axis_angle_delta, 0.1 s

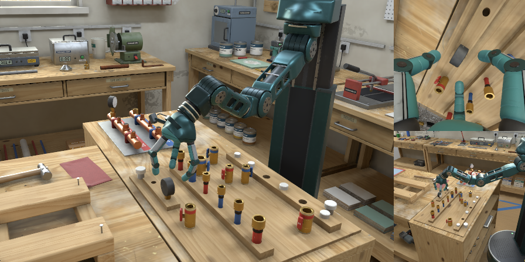R 737 -136 110, 18 -11 -98, -83 51 -21, 72, tips 0 -44 153, 38 22 153, -39 22 152. Base. Camera 1513 369 594, -81 -45 -37, -49 87 3

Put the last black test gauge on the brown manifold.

position: 0.0 0.0 -0.1; gripper: 7.2; thumb: 0.0 0.2 0.0; index: -0.1 -0.1 0.0; middle: 0.1 0.0 0.0
base: 0.0 0.0 0.0
